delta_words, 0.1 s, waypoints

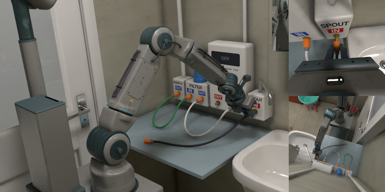R 382 623 1458, 47 77 43, 67 0 -74, 20. Camera 1558, -3 33 95, 100 10 0

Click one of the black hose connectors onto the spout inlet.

R right 8 away 7 cw 1 close 19
